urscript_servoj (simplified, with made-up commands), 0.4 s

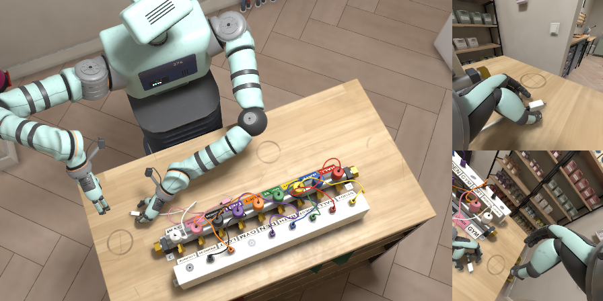R joints 105 101 -73 123 -115 87 -157, 442 -310 275, 0 0 -100, 100 0 0, 53, tips 13 6 104, 20 72 105, 6 72 105. L joints 88 11 -89 78 54 -26 108, 432 -254 23, -32 -63 -71, -89 46 0, 21, tips 13 -16 104, 13 -63 105, 6 -36 62. Torso joints 255. Base. Camera 974 -88 1572, -38 11 -92, 37 93 -4
right: servoj([1.8403, 1.7679, -1.2757, 2.1433, -2.0014, 1.5244, -2.7353])
right: rq_move(88)
right: set_thumb([0.013, 0.006, 0.104])
right: set_index([0.020, 0.072, 0.105])
right: set_middle([0.006, 0.072, 0.105])
left: servoj([1.5350, 0.1955, -1.5468, 1.3693, 0.9407, -0.4583, 1.8772])
left: rq_move(188)
left: set_thumb([0.013, -0.016, 0.104])
left: set_index([0.013, -0.063, 0.105])
left: set_middle([0.006, -0.036, 0.062])
set_torso([0.255])
set_base([0.000, 0.000, 0.0000])

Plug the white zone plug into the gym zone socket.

right: servoj([1.8411, 1.7672, -1.2753, 2.1442, -2.0018, 1.5256, -2.7343])
right: rq_move(87)
left: servoj([1.5494, 0.1621, -1.5947, 1.3084, 0.9834, -0.3647, 1.7928])
left: rq_move(212)
left: set_thumb([0.013, -0.020, 0.104])
left: set_index([0.013, -0.056, 0.105])
set_base([0.000, 0.000, 0.0001])
